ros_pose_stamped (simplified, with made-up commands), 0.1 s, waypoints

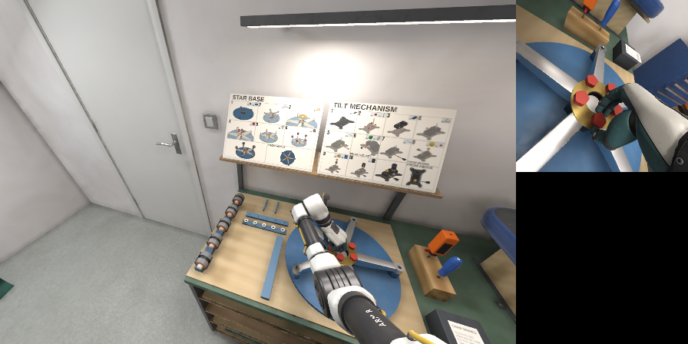R 447 -429 115, 0 0 -100, -72 -69 0, 25, tips 17 27 124, 24 67 125, 7 67 124, -10 43 56, -22 42 51. Base. Head -13 35. Camera 79 -24 817, 79 -18 -58, -22 -98 0
pose: {position: {x: 0.4475, y: -0.4289, z: 0.1146}, orientation: {x: -0.919, y: 0.393, z: 0.000, w: 0.000}}
gripper: {position: 0.0249}
thumb: {thumb_x: 0.0165, thumb_y: 0.0271, thumb_z: 0.1237}
index: {index_x: 0.0241, index_y: 0.0669, index_z: 0.1245}
middle: {middle_x: 0.0066, middle_y: 0.0671, middle_z: 0.1244}
ring: {ring_x: -0.0099, ring_y: 0.0430, ring_z: 0.0558}
little: {little_x: -0.0217, little_y: 0.0416, little_z: 0.0510}
base: {forward: 0.0000, left: 0.0000, turn_left: 0.000}
head: {pan: -0.222, tilt: 0.614}

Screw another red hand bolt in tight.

pose: {position: {x: 0.4455, y: -0.4278, z: 0.1139}, orientation: {x: -1.000, y: 0.009, z: -0.002, w: 0.002}}
gripper: {position: 0.0228}
thumb: {thumb_x: 0.0171, thumb_y: 0.0282, thumb_z: 0.1240}
index: {index_x: 0.0240, index_y: 0.0671, index_z: 0.1245}
middle: {middle_x: 0.0066, middle_y: 0.0686, middle_z: 0.1244}
ring: {ring_x: -0.0100, ring_y: 0.0432, ring_z: 0.0556}
little: {little_x: -0.0212, little_y: 0.0412, little_z: 0.0514}
base: {forward: -0.0001, left: -0.0005, turn_left: 0.001}
